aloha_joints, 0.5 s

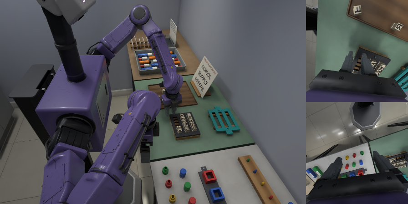R joints 146 67 63 142 86 111 -146, 298 -199 236, 0 0 -100, 0 100 0, 94. L joints 133 24 37 116 -46 -57 7, 431 125 68, 1 0 -100, 95 32 1, 27. Torso joints 753. Base. Camera 307 -588 819, 3 73 -69, 100 -3 1
[2.315, 0.411, 0.643, 2.031, -0.806, -0.992, 0.121, 0.29, 2.544, 1.175, 1.102, 2.471, 1.507, 1.932, -2.556, 1.00, 0.753, 0.000, 0.000, 0.000]

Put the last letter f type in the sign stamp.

[2.593, 0.666, 0.303, 2.318, -0.953, -0.923, 0.270, 0.29, 2.545, 1.174, 1.101, 2.469, 1.506, 1.933, -2.556, 1.00, 0.753, 0.000, 0.000, 0.000]
